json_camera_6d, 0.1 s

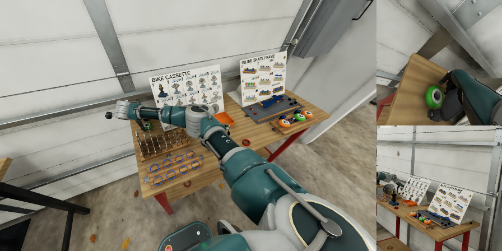R -249 -9 740, 17 66 73, -2 -74 67, 47, tips 15 4 124, 15 89 125, 6 43 74, -10 41 66, -22 39 60. Base. Head -23 48. Camera 575, 0 -67 -74
{"arm": {"position": [-0.249, -0.009, 0.740], "rotation": [-0.985, 0.128, 0.112, -0.020, -0.740, 0.672], "gripper": 0.047, "thumb": [0.015, 0.004, 0.124], "index": [0.015, 0.089, 0.125], "middle": [0.006, 0.043, 0.074], "ring": [-0.010, 0.041, 0.066], "little": [-0.022, 0.039, 0.060]}, "base": [0.000, 0.000, 0.000], "head": [-0.396, 0.835]}

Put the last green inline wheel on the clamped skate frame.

{"arm": {"position": [-0.249, -0.003, 0.746], "rotation": [-0.985, 0.129, 0.112, -0.020, -0.741, 0.671], "gripper": 0.048, "thumb": [0.015, 0.003, 0.124], "index": [0.015, 0.090, 0.125], "middle": [0.006, 0.043, 0.073], "ring": [-0.010, 0.041, 0.066], "little": [-0.021, 0.039, 0.059]}, "base": [0.000, 0.000, 0.000], "head": [-0.394, 0.835]}
